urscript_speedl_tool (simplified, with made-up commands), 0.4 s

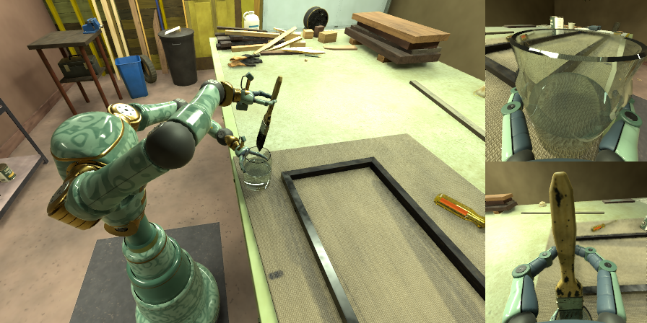R 77 318 619, 96 21 18, 18 0 -98, 14, tips 0 -13 95, 0 12 96. L 36 564 617, 68 17 -72, -73 0 -69, 83, tips 0 57 91, 0 -47 98. Camera 1663, -2 67 74, 100 2 0

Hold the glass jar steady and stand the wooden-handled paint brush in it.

right: speedl(in_tool([-0.033, 0.003, 0.005, 0.00, -0.02, -0.01]), a=5)
right: rq_move(254)
right: set_thumb([0.000, 0.000, 0.000])
right: set_index([0.000, 0.000, 0.000])
left: speedl(in_tool([0.000, 0.001, 0.001, 0.00, 0.00, 0.00]), a=5)
left: rq_move(16)
left: set_thumb([0.000, 0.000, 0.000])
left: set_index([0.000, 0.000, 0.000])
